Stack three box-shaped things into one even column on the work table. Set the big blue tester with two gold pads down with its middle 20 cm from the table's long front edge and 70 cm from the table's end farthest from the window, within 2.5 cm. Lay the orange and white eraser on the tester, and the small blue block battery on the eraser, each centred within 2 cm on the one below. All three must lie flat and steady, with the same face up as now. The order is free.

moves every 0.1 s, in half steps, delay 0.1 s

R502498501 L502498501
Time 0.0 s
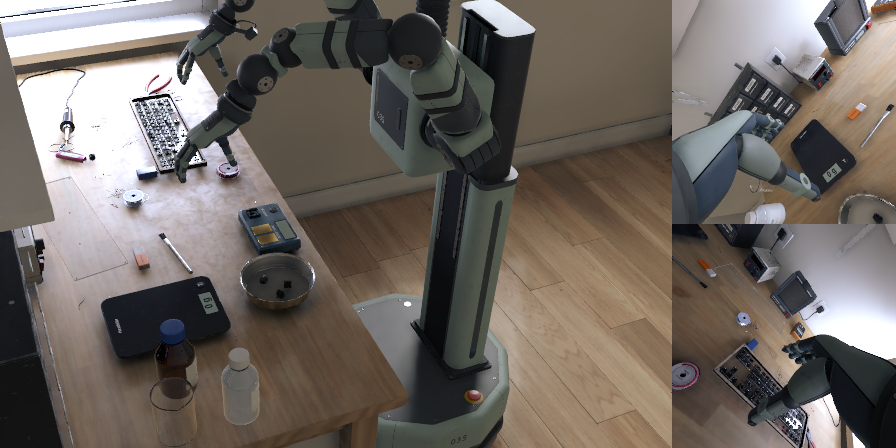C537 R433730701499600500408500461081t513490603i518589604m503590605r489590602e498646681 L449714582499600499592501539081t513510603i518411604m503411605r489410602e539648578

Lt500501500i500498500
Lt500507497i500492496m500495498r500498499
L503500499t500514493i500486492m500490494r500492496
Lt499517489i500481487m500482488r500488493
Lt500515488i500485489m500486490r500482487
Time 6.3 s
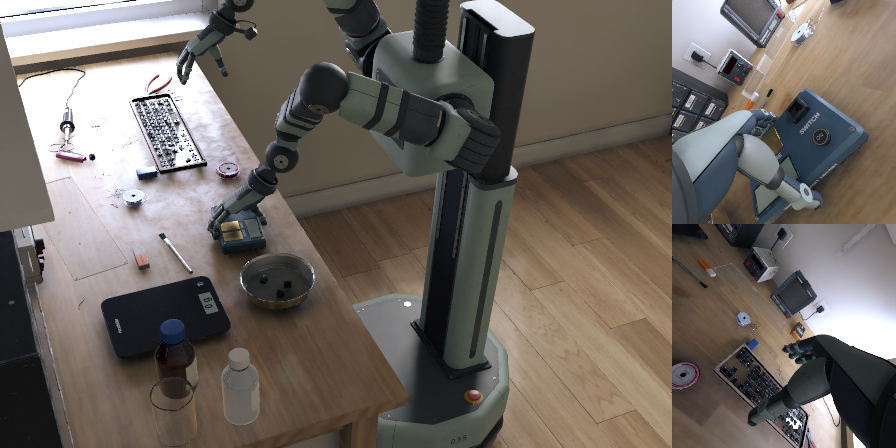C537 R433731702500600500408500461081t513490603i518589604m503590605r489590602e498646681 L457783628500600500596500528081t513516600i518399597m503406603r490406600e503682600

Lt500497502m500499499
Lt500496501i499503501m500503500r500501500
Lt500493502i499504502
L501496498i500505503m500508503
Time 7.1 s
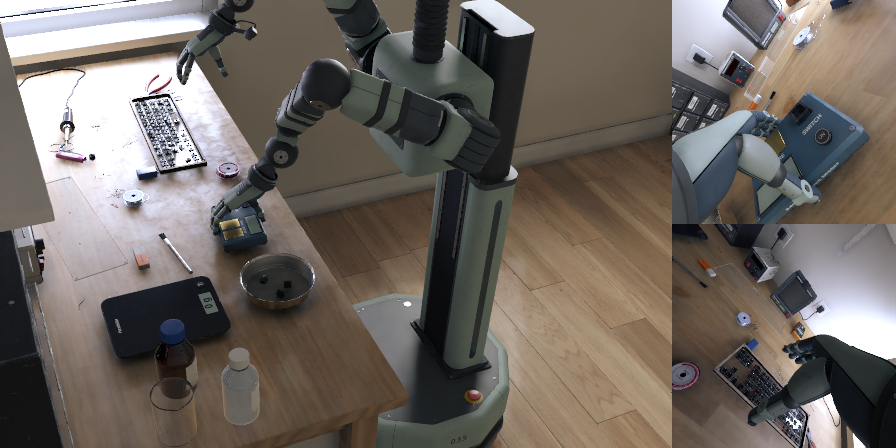C537 R433731701500600500408500461081t513490603i518589604m503590605r489590602e498646681 L457779629501600500596499528081t513512602i518405600m503408605r490406600e505678599

L454456546500540500500t499490502i500504501m501509501
L449480553499548502500t499489503m501510501r500501500
L449494553502550501500t499488503i500505502
L452496550502550501500t499487503m500511501
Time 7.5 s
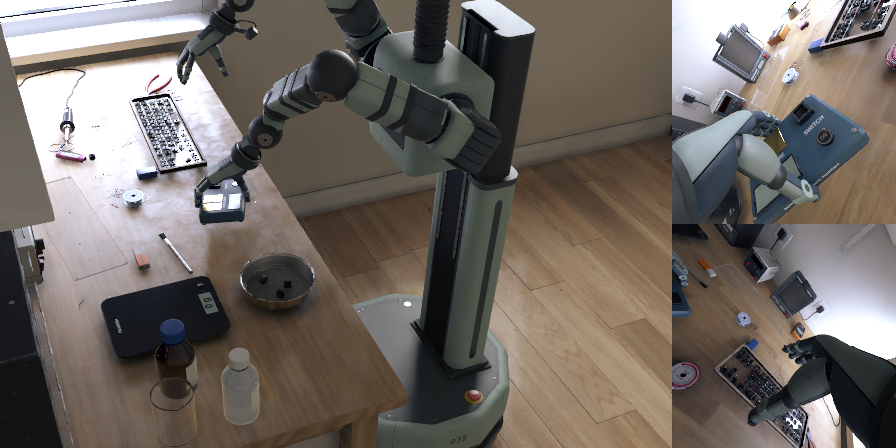C537 R433730702499600500408500461081t513490603i518589604m503590605r489590602e498646681 L448770638501600499600499500081t513511602i518406600m503408605r490406600e506675599

L453498548501550503500t500484503i500505502m500511501
L452504550502550501500t500483503i499506502m500512501
L452514552500550500500t500482503i499507502
L453526548499544502500t499482503i499508503m501513501r500501501e477574526
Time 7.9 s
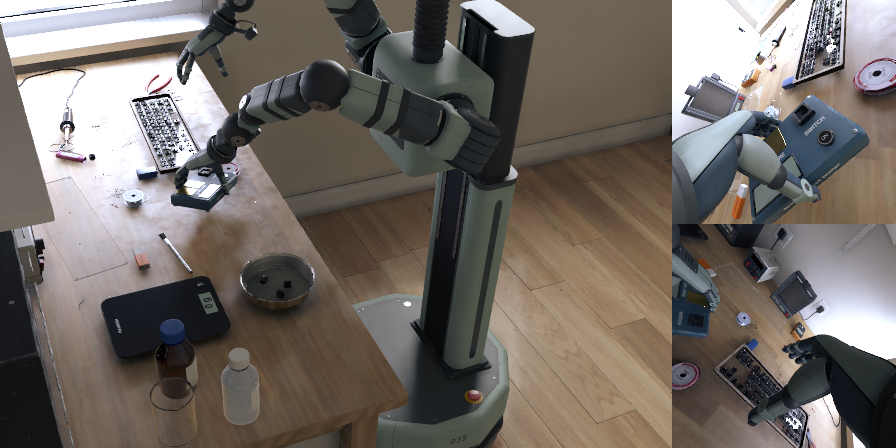C537 R433730701499600500408500461081t513490603i518589604m503590605r489590602e498646681 L436771650501600500593499462081t513511602i518407601m503408605r490406599e503682601

L469530532501532503500t499481503i500509503m501514501r500502501e481570515
L487526513502518501500e487550506
L499514502t499479503i500511503m501515501r500504501
L502502501t499478503i500512503
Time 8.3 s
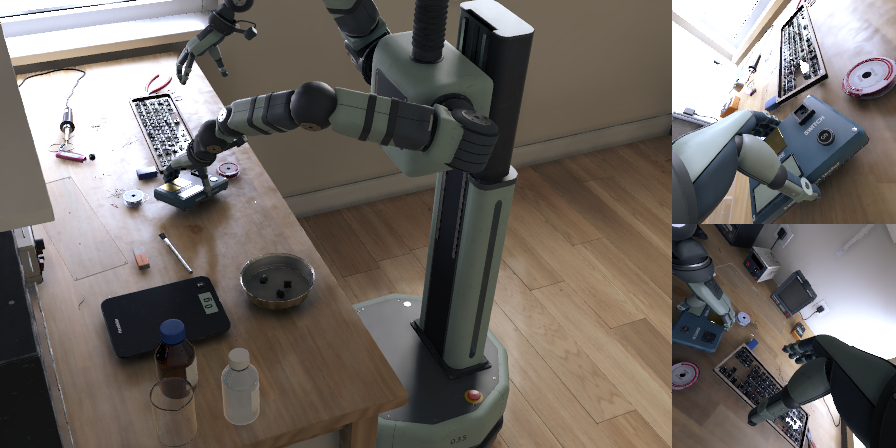C537 R433731702500600500408500461081t513490603i518589604m503590605r489590602e498646681 L429778657501600500580499440081t513510603i518406601m503408605r489406600e499695605

L503496499499500502500t499476502m501516501
hold
Lt498474502i499513503m501517501
Lt498474502i499515504m501518501
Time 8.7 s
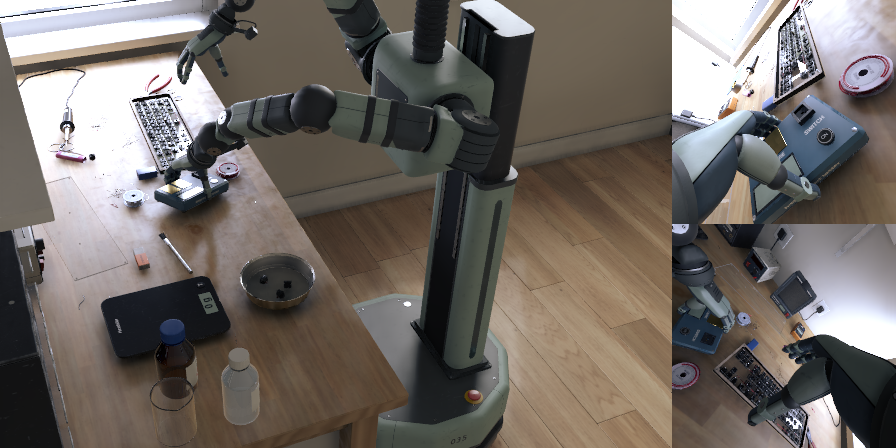C537 R433730702499600500408500461081t513490603i518589604m503590605r489590602e498646681 L429779657501600500580499440081t513510603i518406601m503407605r489406600e499696605

hold
hold
L505494497
hold
Lt497475502i500516505r501505502
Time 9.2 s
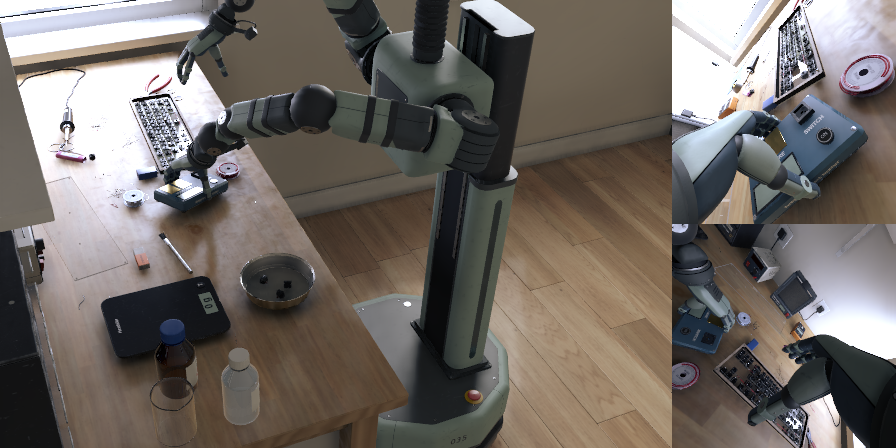C537 R433731702500600500408500461081t513490603i518589604m503590605r489590602e498646681 L429778657501600500580499440081t514509603i517406600m503407605r489406599e499696605

hold
hold
L503496497507500498500
L502494494513500498500
